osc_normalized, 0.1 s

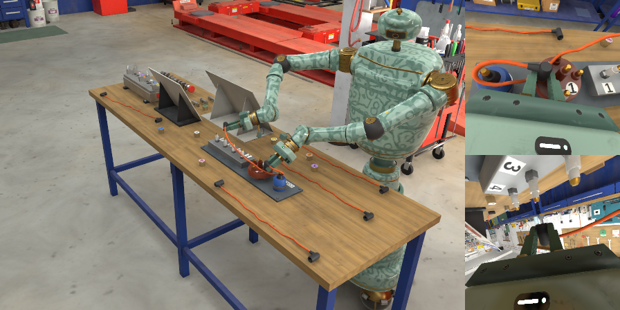R 616 -448 143, 75 -56 -35, 60 80 -1, 21. L 615 -148 70, 79 -19 -59, -25 -97 -2, 21. Base. Camera 1700 1099 1038, -51 -71 -48, -81 59 0

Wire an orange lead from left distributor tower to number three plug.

[0.000, 0.000, 0.000, 0.000, 0.000, 0.000, 0.80, 0.000, 0.000, 0.000, 0.000, 0.000, 0.000, 1.00, 0.000, 0.000, 0.000]
